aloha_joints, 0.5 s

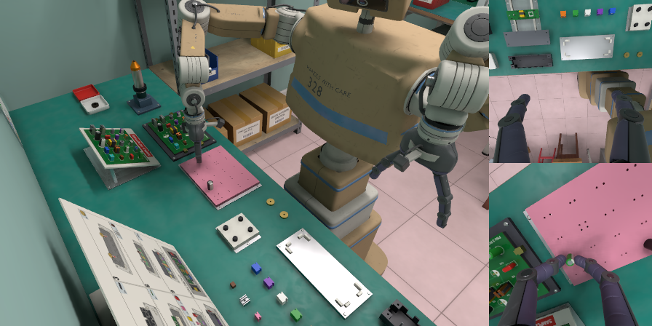R joints 104 29 -114 98 -71 8 98, 407 -239 33, 0 0 -100, 49 87 0, 11, tips 0 -15 146, 0 13 147. L joints 170 46 -133 123 -84 50 -120, 274 351 291, 0 0 -100, 0 -100 0, 126, tips 0 75 146, 0 -74 147. Torso joints 424. Base. Camera 785 528 787, -43 -59 -68, -81 59 0
[2.970, 0.804, -2.328, 2.151, -1.466, 0.873, -2.102, 1.00, 0.000, 0.075, 0.146, 0.000, -0.074, 0.147, 1.823, 0.500, -1.987, 1.719, -1.235, 0.131, 1.713, 0.09, 0.000, -0.015, 0.146, 0.000, 0.013, 0.147, 0.424, 0.000, 0.000, 0.000]

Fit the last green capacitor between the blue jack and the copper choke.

[2.968, 0.806, -2.327, 2.155, -1.464, 0.871, -2.097, 1.00, 0.000, 0.075, 0.146, 0.000, -0.074, 0.147, 1.871, 0.512, -2.001, 1.744, -1.238, 0.165, 1.721, 0.00, 0.000, -0.006, 0.142, 0.000, 0.000, 0.141, 0.425, 0.000, 0.000, 0.000]
